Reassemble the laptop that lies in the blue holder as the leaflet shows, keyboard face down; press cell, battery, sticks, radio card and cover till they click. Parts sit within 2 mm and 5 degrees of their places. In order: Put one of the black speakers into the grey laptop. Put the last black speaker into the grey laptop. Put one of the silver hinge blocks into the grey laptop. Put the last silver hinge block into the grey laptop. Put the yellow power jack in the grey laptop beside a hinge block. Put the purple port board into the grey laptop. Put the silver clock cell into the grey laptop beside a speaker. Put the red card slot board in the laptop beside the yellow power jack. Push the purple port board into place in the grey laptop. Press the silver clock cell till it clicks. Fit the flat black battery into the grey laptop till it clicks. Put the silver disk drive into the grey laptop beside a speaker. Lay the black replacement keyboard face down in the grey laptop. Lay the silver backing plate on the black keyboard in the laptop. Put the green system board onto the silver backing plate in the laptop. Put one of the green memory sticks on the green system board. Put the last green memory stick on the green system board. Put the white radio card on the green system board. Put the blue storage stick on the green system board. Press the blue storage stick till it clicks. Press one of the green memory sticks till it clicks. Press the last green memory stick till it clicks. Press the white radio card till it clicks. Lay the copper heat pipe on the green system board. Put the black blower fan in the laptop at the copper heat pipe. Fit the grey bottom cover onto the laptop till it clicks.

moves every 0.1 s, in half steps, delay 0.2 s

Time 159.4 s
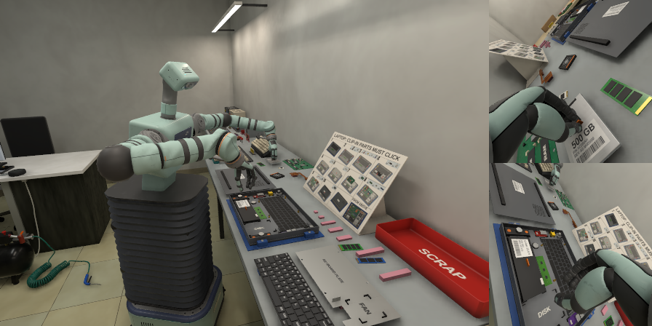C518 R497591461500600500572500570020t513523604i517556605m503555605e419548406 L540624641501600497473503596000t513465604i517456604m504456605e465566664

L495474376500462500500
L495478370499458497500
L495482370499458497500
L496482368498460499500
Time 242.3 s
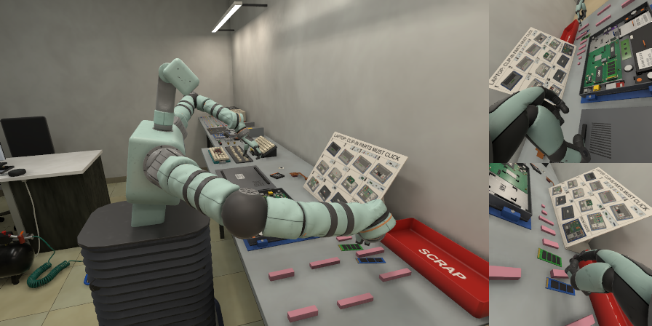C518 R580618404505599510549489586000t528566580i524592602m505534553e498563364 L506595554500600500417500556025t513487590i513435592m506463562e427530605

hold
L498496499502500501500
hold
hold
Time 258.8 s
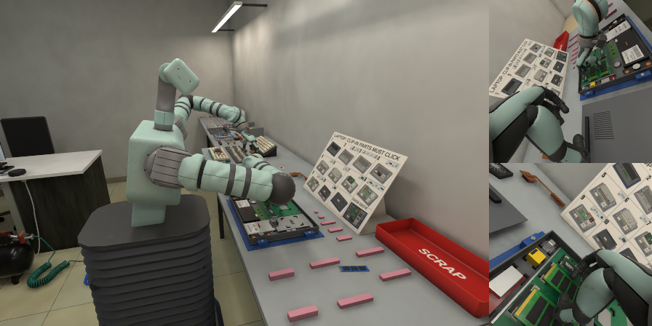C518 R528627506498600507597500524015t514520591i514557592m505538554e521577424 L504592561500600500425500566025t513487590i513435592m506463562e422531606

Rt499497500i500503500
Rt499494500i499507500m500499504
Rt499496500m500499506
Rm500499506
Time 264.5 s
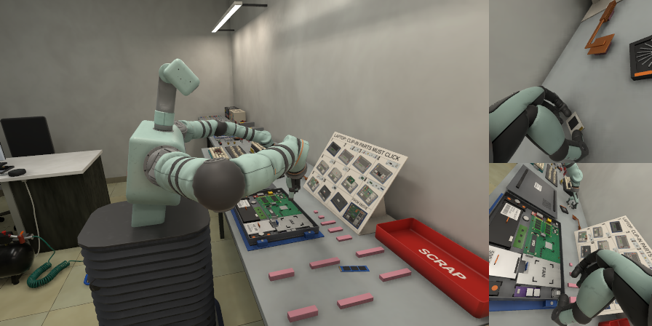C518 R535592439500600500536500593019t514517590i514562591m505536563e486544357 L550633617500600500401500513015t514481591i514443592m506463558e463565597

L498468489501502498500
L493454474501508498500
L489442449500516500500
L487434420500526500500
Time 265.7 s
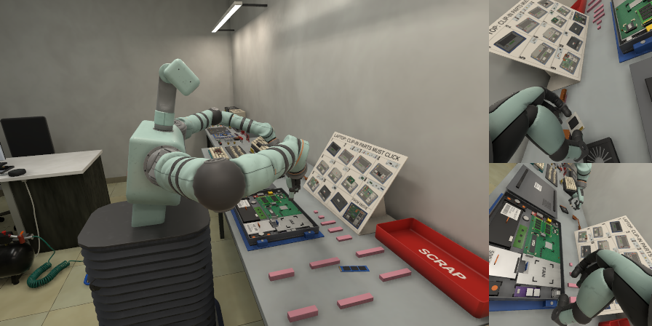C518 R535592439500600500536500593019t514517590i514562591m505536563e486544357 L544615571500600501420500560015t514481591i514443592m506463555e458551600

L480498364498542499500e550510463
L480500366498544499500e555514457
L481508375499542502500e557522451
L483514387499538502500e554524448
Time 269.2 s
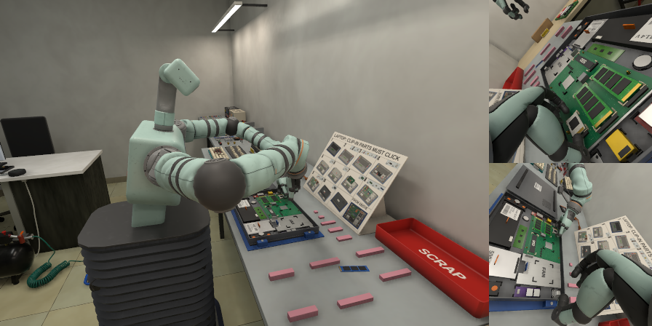C518 R535592439500600500536500593019t514517590i514562591m505536563e486544357 L536627511498600501475499597024t513486590i513436592m506463559e481560579

R507504494500498500500 L497488501
R520516482500494500500 L497472501
R536532467500490500500 L489458513500496500500
R551546451498486499500 L474452535500488500500e472460534
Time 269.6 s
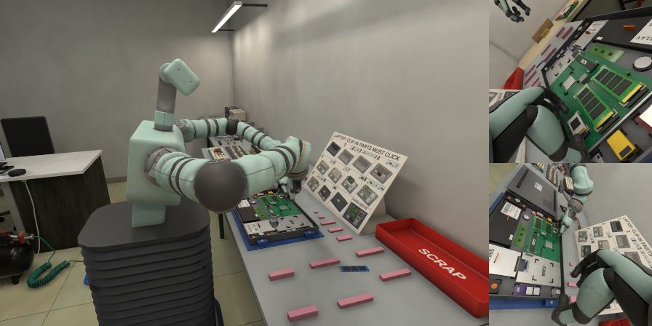C518 R536593438500600500534500594019t514517590i514562591m505536563e486544357 L536625511498600501475499597024t513486590i513435591m506463562e481560580

R563556440498484499500 L460448562500480500500e450448554
R570564434499482497500 L446446582500472500500
R572568433499480497500 L437444594500468500500
R575568432499480497500 L436444596500466500500
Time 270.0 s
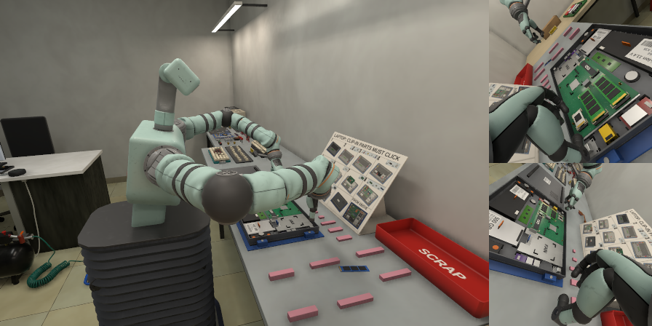C518 R549605426499600500524500597019t514517590i514562591m505536563e489550358 L530615521499600501464499593024t513486590i513435591m506463562e474551587

R572564433499480497500 L438444596500466500500
R566558439498482499500 L438444596499468502500
R552548451496486499500 L440446593499468502500
R537532465497490497500 L445450584500470500500
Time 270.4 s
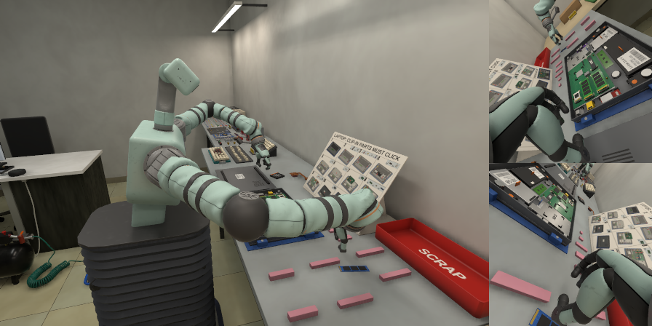C518 R566620411499600501508499600019t514517590i514562591m505536563e497563363 L517603542500600500441500581024t513486590i513435591m506463562e451540602

R520516480 L454460566500478500500
R507504492498498499500 L465472547501484503500
L480482531501490503500
hold
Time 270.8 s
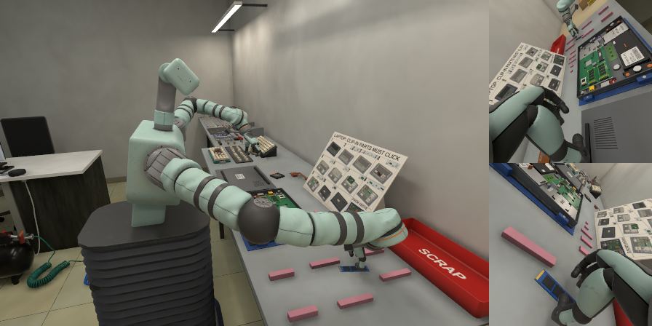C518 R573627405500600501502499600019t514517590i514562591m505536563e504571371 L506593558500600500427500568024t513486590i513435591m506463562e427536607

L497496503
hold
hold
hold
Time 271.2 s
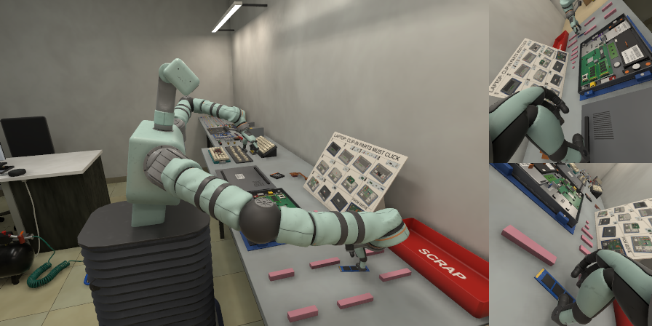C518 R573627405500600500502500600019t514517590i514562591m505536563e505571372 L504592561499600500425499566024t513486590i513435591m506463562e422535607

hold
L499498497
hold
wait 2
R496510500
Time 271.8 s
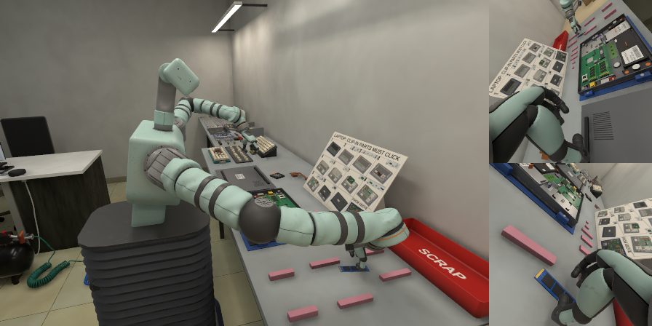C518 R573627405500600500502500600019t514517590i514562591m505536563e505571372 L504592560499600500425499566024t513486590i513435591m506463562e423535607

R496524500
R497526501
R498522499
R496512499
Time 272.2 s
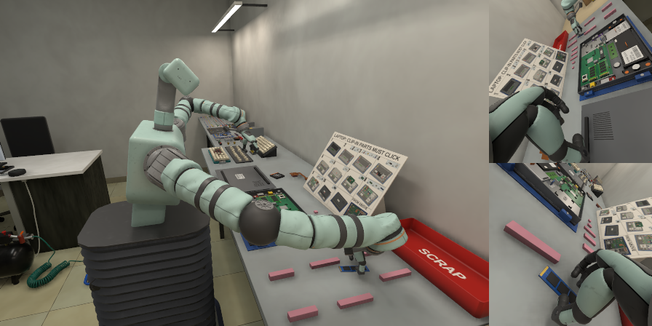C518 R573631405500600500502500600019t514517590i514562591m505536563e505573373 L504592560499600500425499566024t513486590i513435591m506463562e423535607

hold
hold
hold
hold
Lt501502503i500497504m499500504
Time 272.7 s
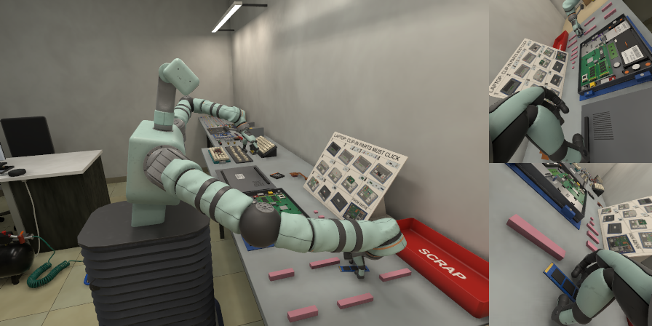C518 R573633405500600500502500600019t514517590i514562591m505536563e505574373 L504592560499600500425499566024t513486590i513435591m506463562e423535607

Ri500500501 Lt501507510i500490511m499496519
Lt501516513i502482512m498476537
Lt500521509i504481507m498454537
Ri500501501 Lt499517503i504488502m499456522
Li503495500m501468506
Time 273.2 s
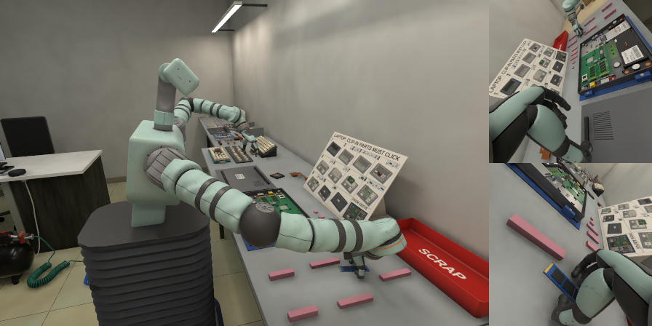C518 R573633405500600500502500600019t514517590i514561591m505536563e505574373 L504592560499600500425499566049t514497602i514419604m503452592e423535607

hold
hold
hold
Ri500501502
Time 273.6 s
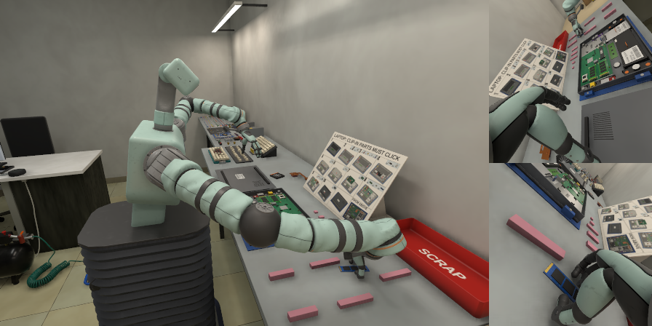C518 R573633405500600500502500600019t514517590i514562591m505536563e505574373 L504592560499600500425499566081t513510603i518411604m504411606e423535607

Rt500502500i500499501 Lt500494501i500505501m500502500
Rt500505500i500495501 Lt500488501i500511501m500507500
Lt500485501i500514501m500511500
R498500499i500495500 Lt500487500i500512500m500511500
Ri501495500 Lt500488500i500511500m500511500
Rt501502500i501495500 Lt500487500i500511500m500512500
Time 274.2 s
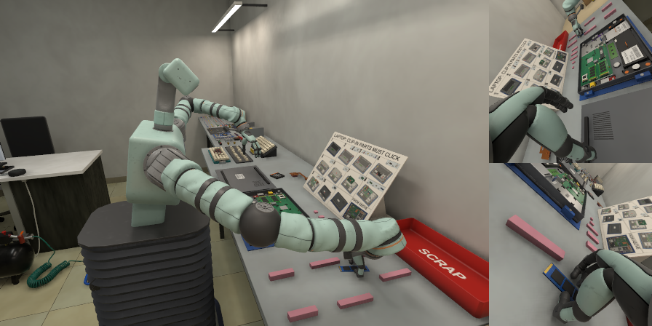C518 R573633405500600500502500600013t514521590i514558592m505536563e505574373 L504592561499600500425499566060t513496605i518426605m504421606e423535607

Ri501495500 Lt500493500i500512500m500512500
Rt500503500i500495500 Lt500495500i500505500m500512500
Rt500499500i499500500 Lt500497500i500505500m500506500
Rt500501499i500498499m500500499 Lt500497500m500506500
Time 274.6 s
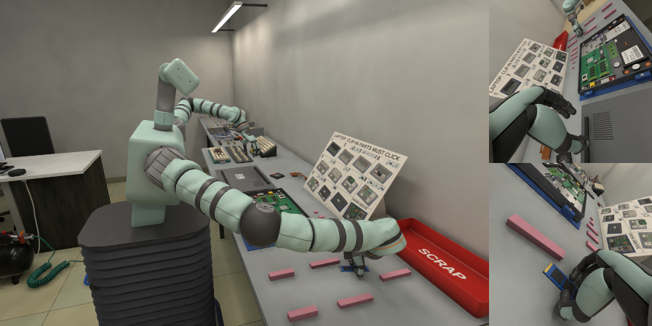C518 R573633405500600500502500600009t515523591i515554591m505536563e505574373 L504592560499600500425499566037t513485605i518438606m504434606e423535607

Rt500503498i501497498m500500497 Lt500496500
Lt500498499i500503499m500502499
Ri501496499m500500497 Lt500493499i500505499m500503499
Rt500503499m500500497 Lt500499500i501500500m499500500
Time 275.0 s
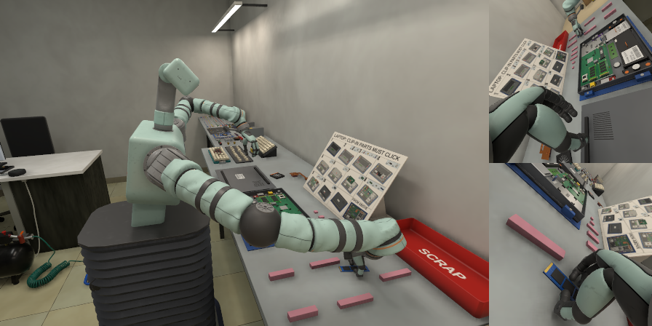C518 R573633405500600500502500600009t515523590i515554591m505536561e505574373 L504592560499600500425499566028t513482605i518441606m504441606e423535607

Li500498500
Rm500500497 Lm500499500
Li500499500
R497490501
R497480501m500501498
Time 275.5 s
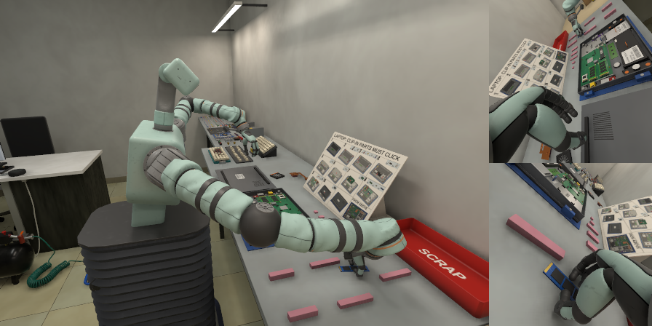C518 R573633405500600500502500600009t515523590i515554591m505536557e505574373 L504592560499600500425499566025t513479604i518442605m503441605e423535607

R493464506500502500500
R489450513500506500500e491468484
R478436530500514500500
R466428549500524500500
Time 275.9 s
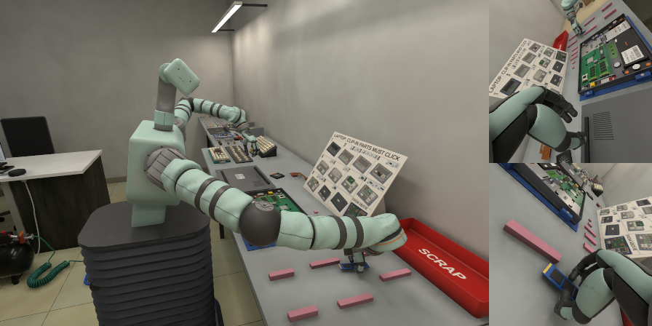C518 R573628406500600500503500600009t515523591i515554592m505537554e504570370 L504592560499600500425499566026t513480604i518441605m504441605e423535607

R449450573500536500500
R436478591502546501500
R432492601502550501500
R432496602500550500500
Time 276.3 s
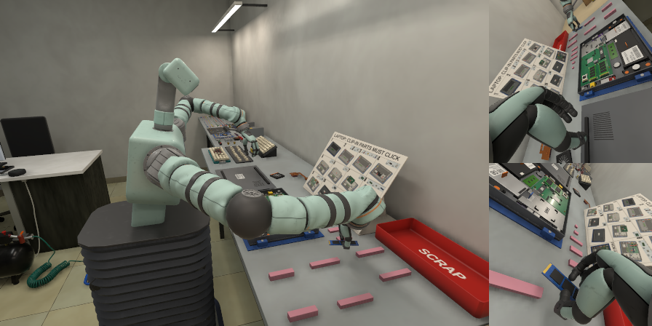C518 R566617416500600499521501598009t515523591i515554592m505537554e498562364 L504592560499600500425499566026t513480604i518441605m504441605e423535607

R429498604503550499500
R428498606503550499500
R429496604502550501500
R432496601502550501500
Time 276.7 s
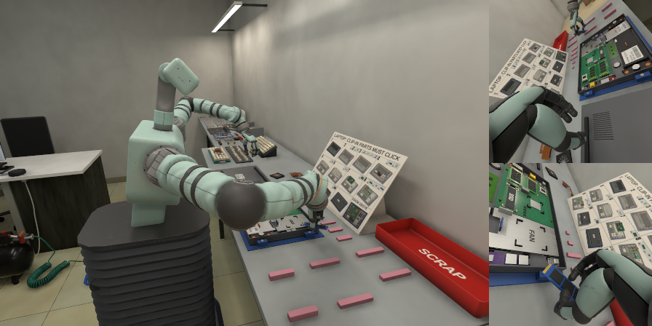C518 R548617441500600498560501580009t515523591i515554592m505537554e498557363 L504592560499600500425499566026t513480604i518441605m504441605e423535607

R434496601503552499500
R435496599503552499500
R440502591503546499500e571532619
R448510576500540500500
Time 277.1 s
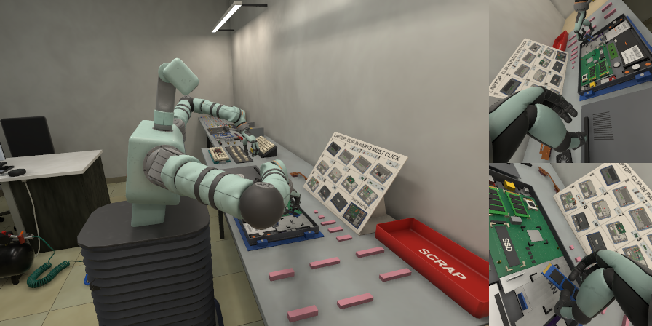C518 R535617461500600499583501556009t515523591i515553592m505537554e508564374 L504592560499600500425499566026t513480604i518441605m504441605e423535607

R460516555500530500500
R474516535500520500500
R486510514500510500500
R495502502
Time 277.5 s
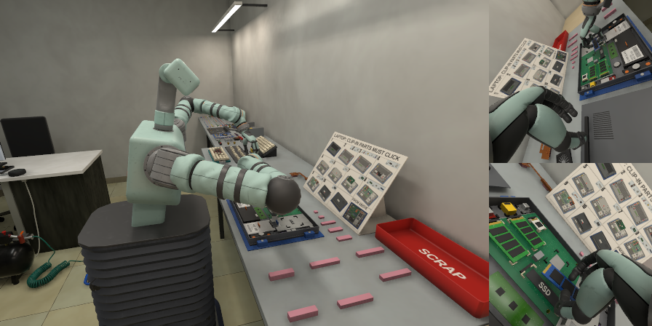C518 R524619478500600500596500529009t515523591i515553592m505537554e520569399 L504592561499600500425499566026t513480604i518441605m504441605e423535607

hold
hold
hold
hold
